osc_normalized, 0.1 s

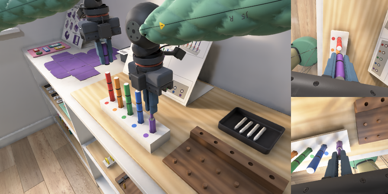R 573 140 140, 0 0 -100, -18 -98 0, 7. L 615 351 217, 0 0 -100, 95 -31 0, 17. Camera 277 -103 435, 62 55 -56, 63 -78 -6

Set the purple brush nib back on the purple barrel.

[0.003, 0.000, -0.035, 0.000, 0.000, 0.000, 0.99, 0.002, -0.001, -0.001, 0.000, 0.000, 0.000, 0.79]
